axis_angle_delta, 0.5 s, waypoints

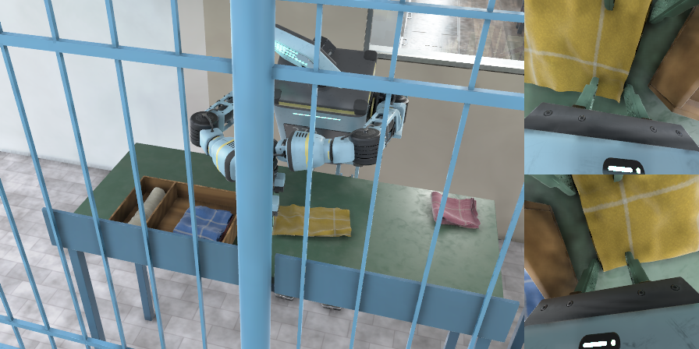R 578 -87 13, -4 3 -100, -12 99 3, 48. L 467 -99 14, 10 4 -99, 12 -99 -3, 46. Base. Camera 1874 280 1170, -79 -22 -58, -27 96 0

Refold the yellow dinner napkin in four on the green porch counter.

right position: -0.1 0.2 -0.3; gripper: 4.5
left position: 0.0 0.2 -0.3; rotation: 0.28 0.96 0.08 0.4; gripper: 4.4
base: 0.0 0.0 0.0
